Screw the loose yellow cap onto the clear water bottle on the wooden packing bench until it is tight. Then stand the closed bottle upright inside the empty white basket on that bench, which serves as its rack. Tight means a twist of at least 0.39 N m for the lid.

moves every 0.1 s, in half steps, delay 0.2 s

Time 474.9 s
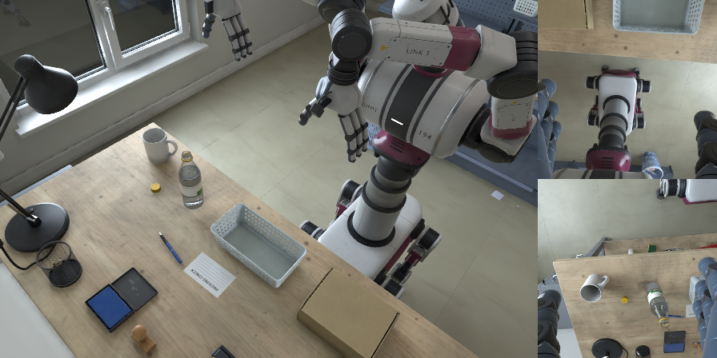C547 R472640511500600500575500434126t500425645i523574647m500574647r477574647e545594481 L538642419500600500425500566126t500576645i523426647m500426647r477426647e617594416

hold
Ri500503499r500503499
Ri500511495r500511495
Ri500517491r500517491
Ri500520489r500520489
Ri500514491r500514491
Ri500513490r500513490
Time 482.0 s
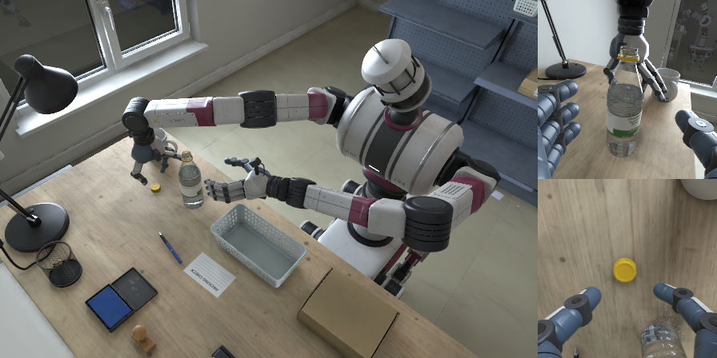C547 R418726462500600500566500575050t500465645i523602629m500533647r477602629e497659461 L473700440408513536536500593093t500556645i523446647m500446647r477446647e588665377

hold
R500504500 L496502502
R500510500 L491504504
R497520499 L482510508
R497532497 L470516510
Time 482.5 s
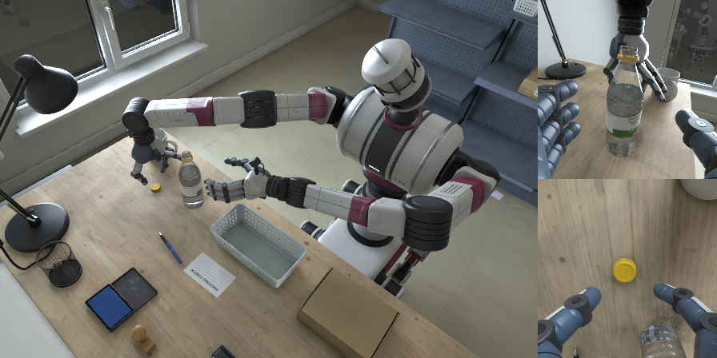C547 R418727462500600500566500575050t500465645i523602629m500533647r477602629e497660461 L473701441408513536536500593093t500556645i523446647m500446647r477446647e588666377

R497538497 L460524514
R497540499 L454528515
R497536499 L450528516501500502500
R500528500 L453528517
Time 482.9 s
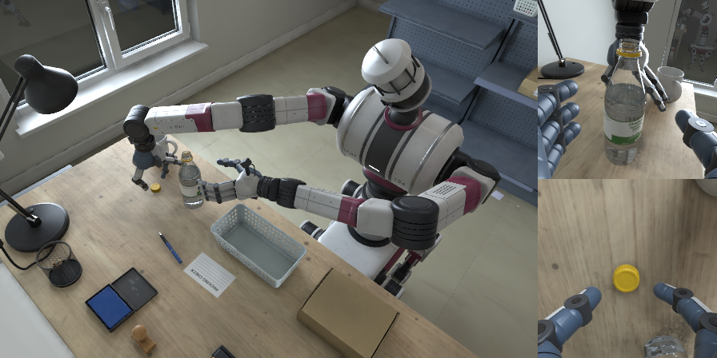C547 R417735462500600500566500575050t500465645i523602629m500533647r477602629e496663460 L465705443408513536537500593093t500557645i523446647m500446647r477446647e582672382

R500520500t500505500m500495500 L458530518t500495500i500504500m500504500r500504500
R500512500 L462528513
R500506500t500505500m500494500 L468526511t500495500i500504500m500504500r500504500
Rt500506500m500494500 L473520509i500504500m500504500r500504500
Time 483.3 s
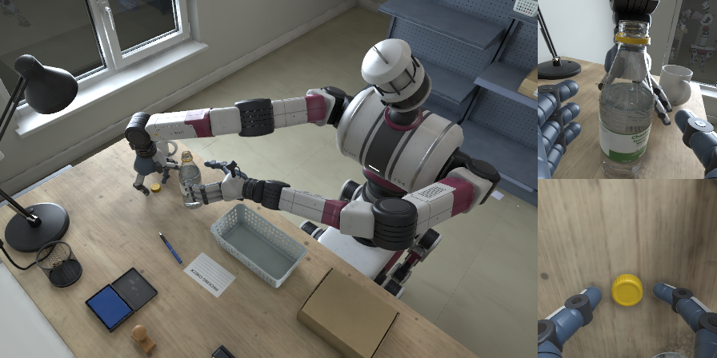C547 R417739462500600500566500575045t500468645i523602629m500531647r477602629e495665460 L456711447408512537537500593088t500554645i523448647m500448647r477448647e575681387

R499504498t500506500 L480516508t500498500i500504500m500504500r500504500
Rt500506500m500494500 L487510505t500498500i500504500m500504500r500504500
Rt500506500m500494500 L492504501t500497500i500505500m500505500r500505500
Rt500506500m500494500 Lt500496500i500505500m500505500r500505500
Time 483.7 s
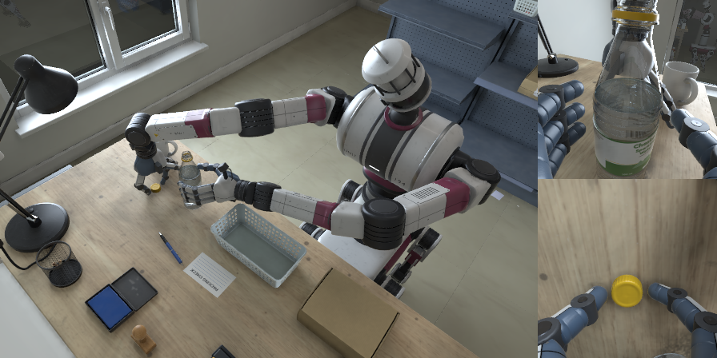C547 R417739462500600500566500575036t500473645i523602629m500527647r477602629e495665460 L451715449408512536537500593082t500551645i523452647m500452647r477452647e572686391

Rt500506500m500494500 Lt500496500i500505500m500505500r500505500
Rt500506500m500494500 Lt500496500i500505500m500505500r500505500
Rt500506498i500500501m500491497r500500501 Lt500496500i500505500m500505500r500505500
Rt500514494i500498502m500478491r500498502 Lt500496500i500505500m500505500r500505500
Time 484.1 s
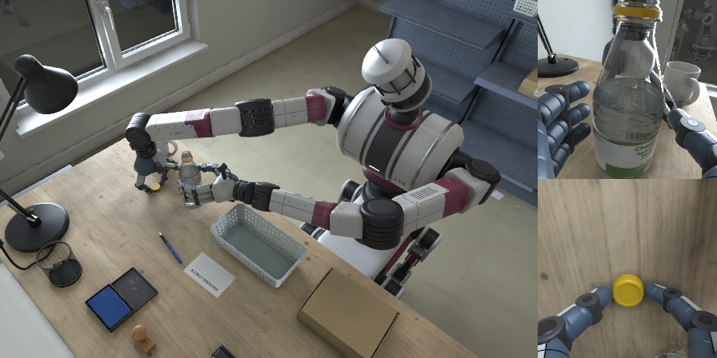C547 R417739462500600500566500575028t500477646i523602629m500523647r477602629e495665460 L451715449408512536537500593073t500548645i523457647m500457647r477457647e572686391

Rt500522490i500495505m500466483r500495505 Lt500496500i500505500m500505500r500505500
Rt500524489i500494505m500465482r500494505 Lt500495500i500505500m500505500r500505500
R501498502i500494505r500494505 Lt500495500i500505500m500505500r500505500
R503490501i500494505r500494505 Lt500495500i500505500m500505500r500500499
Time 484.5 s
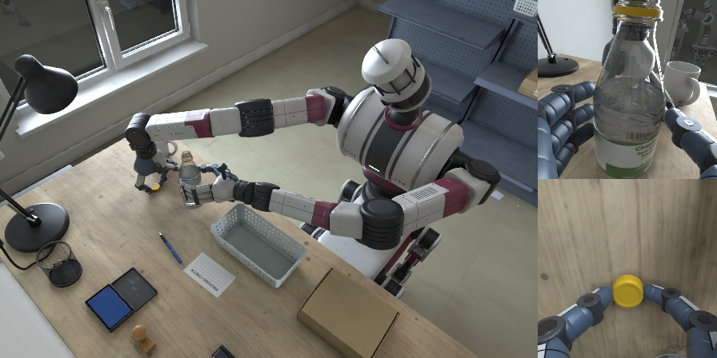C547 R417739461500600500566500575024t500478644i523599632m500521646r477599632e495665460 L451715449408512536536500593064t500544645i523463647m500462647r477462647e572686391

R504470498i500494505r500494505 Lt500495500i500505500m500501500r500499500
R507452497i500493505m500465483r500493505 Lt500497500i500501500m500502500r500502500
R513430495 Lt500488499i500506499m500507499r500508500
R519412494 Lt500478496i500511498m500512498r500513498
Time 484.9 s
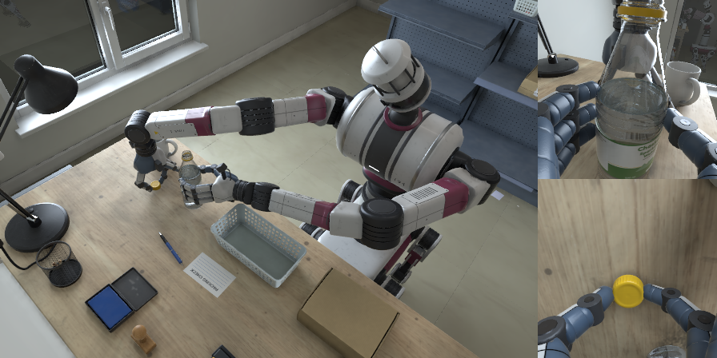C547 R418734461500600500566500575024t500479644i523592638m500521646r477592638e497662460 L451715449408512536537500593059t500541645i523465647m500464647r477463647e572686391

R527396491i500497502r500497502 Lt500474494i500514497m500514497r500514497
R532388489i500496502r500496502 Lm500514497
R534382488 Lt500474493i500515497m500516497r500515497
R535382485
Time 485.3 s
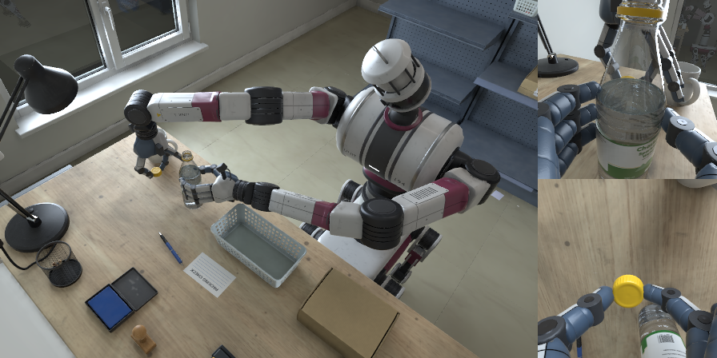C547 R423713459499600500566500575024t500479644i523587641m500521646r477587641e503652460 L451715449408512536537500593053t500537645i523468646m500467646r477466646e572686391

R538388487i500496502r500496502
R543398484
R551416481i500496502r500496502
R558438478
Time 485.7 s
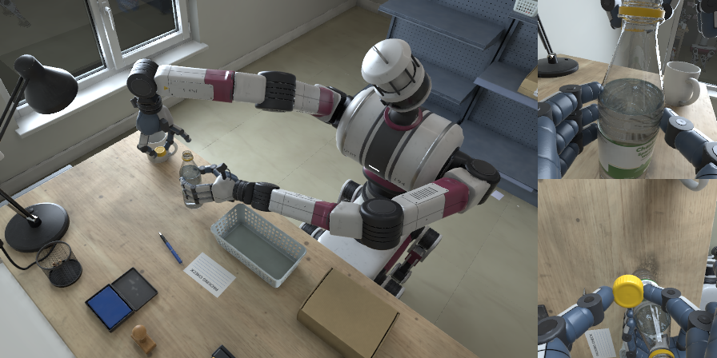C547 R431689456499600500566500575024t500479644i523583643m500521646r477583643e510643461 L451715449408512536537500593051t500537644i523469646m500468646r477467646e572686391

R562466477e556474483
R562488477i500497501r500497501e561480479
R552504480
R539512484
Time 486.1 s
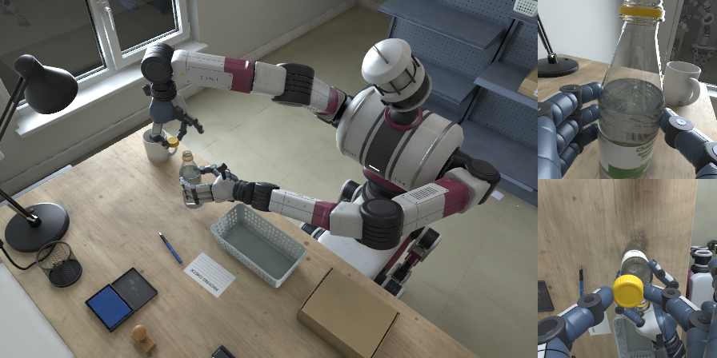C547 R444681452499600500566500575024t500479644i523580644m500521646r477580644e522637458 L451715449408512536537500593051t500537644i523469646m500468646r477467646e572686391

R520514492
R509510496
hold
hold
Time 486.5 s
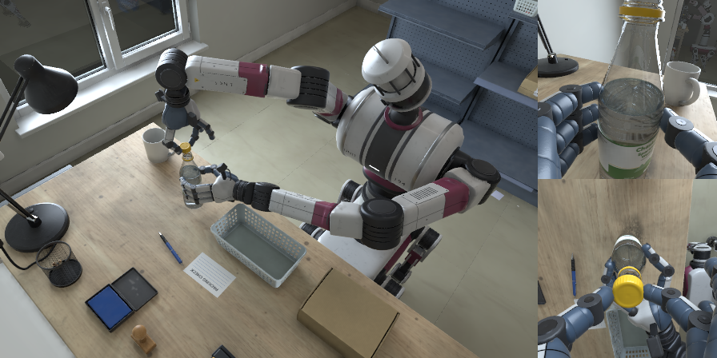C547 R449683449500600500566500575024t500479644i523578645m500521646r477578645e528637455 L451715449408512536537500593051t500537644i523469646m500468646r477468646e572686391

R500502500
hold
hold
R502502499t500525489m500462480
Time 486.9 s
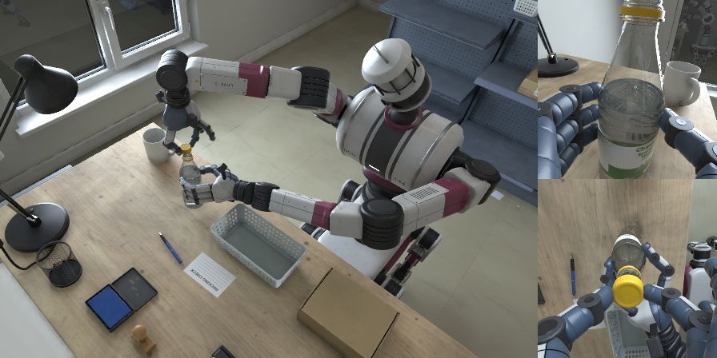C547 R449683449500600500566500575024t500479644i523578645m500521646r477578645e528637455 L451715449408512536536500593051t500537644i523469646m500468646r477468646e572686391

R502506499t500527488m500460478
R503512501t500527487m500459477
R501514502i500499500r500499500
R500516500
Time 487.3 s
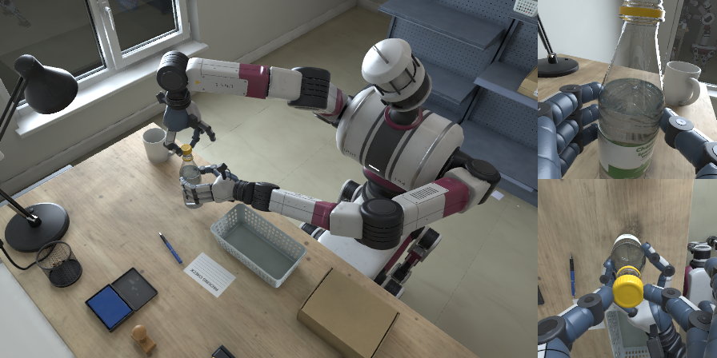C547 R450685449500600500566500575024t500479644i523578645m500521646r477578645e528638454 L451715449408512536536500593051t500537644i523469646m500468646r477468646e572686391

R500516500e500494504
R500512500e499490509
R501506502e501490508
hold
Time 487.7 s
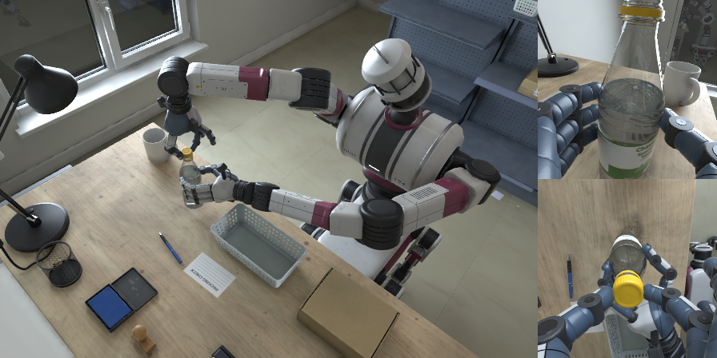C547 R449688449500600500566500575024t500479644i523577645m500521646r477577645e529637455 L451715449408512536537500593051t500537644i523469646m500468646r477468646e572686391

R500500500
hold
hold
R500502500
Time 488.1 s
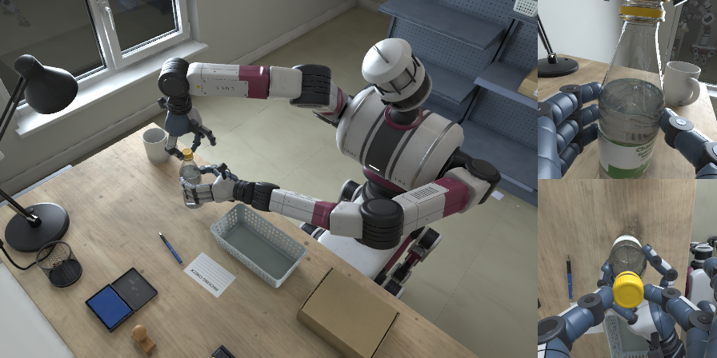C547 R449688449500600500566500575024t500479644i523577645m500521646r477577645e529636455 L451715449408512536536500593051t500537644i523469646m500468646r477468646e572686392

R500504500499506498500
R500504500499544498500
R500504500500586500500e499502498
R500504500500608500500 L500500500
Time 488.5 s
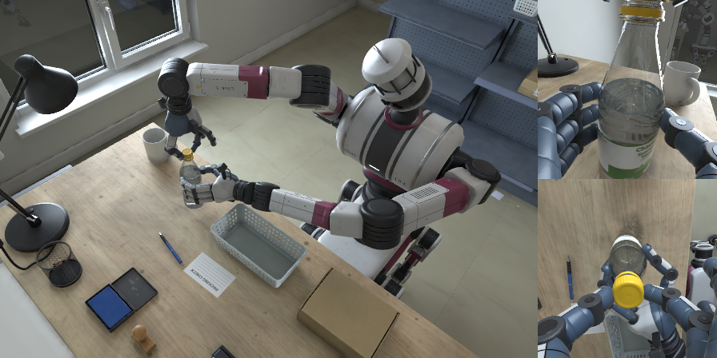C547 R450688449501600500574500567024t500479644i523577645m500521646r477577645e528637455 L451715449408512536537500593051t500537644i523469646m500468646r477468646e572686392

R500502500500612500500e502500499
R500502500500614500500e499496503
R501502502500614500500e502496504
R500502500500612500500e501498502
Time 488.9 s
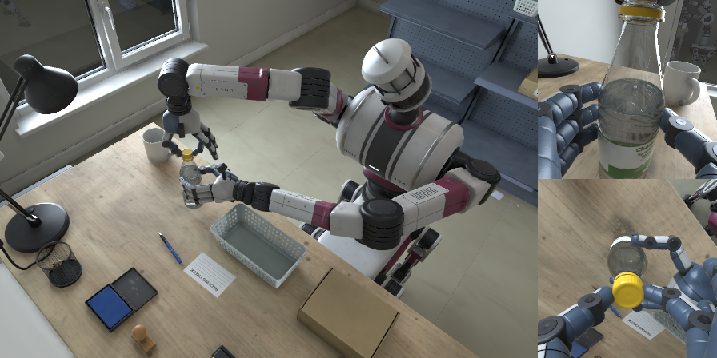C547 R450688449500600500600500495024t500479644i523577645m500521646r477577645e529637455 L451715449408512536537500593051t500537644i523469646m500468646r477468646e572686391

R499502498500612500500e501498502
R500502500500612500500e502500499
R500502500500612500500e503498501
R500502500500612500500e502500499
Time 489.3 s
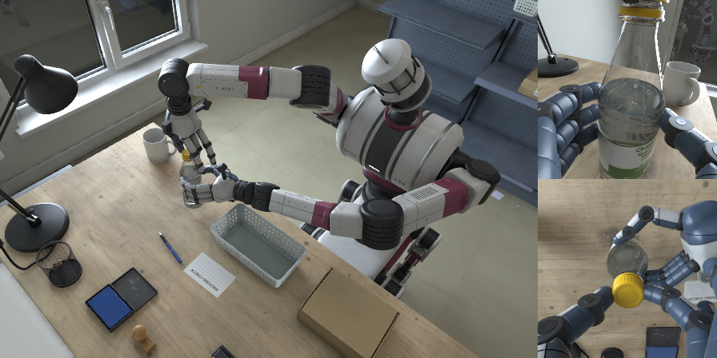C547 R450688449500600500565500424024t500479644i523577645m500521646r477577645e529637455 L451715449408512536537500593051t500537644i523469646m500468646r477468646e572686391

R500502500500612500500e504500500
R499502498500610500500e504500500
R499500498500610500500e503504497
R500500500500612500500e501498502
